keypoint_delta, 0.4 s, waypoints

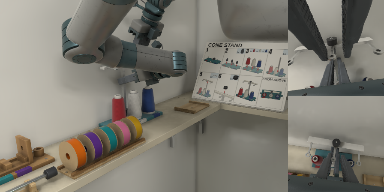R -45 136 1045, -38 87 32, 64 0 77, 31. L -89 209 1075, -73 31 61, 64 0 77, 11. Base. Camera 365, -1 25 97, 100 4 0

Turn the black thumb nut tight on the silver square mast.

R495490503499499499499499499 L500500500494500492508500509 B500500500
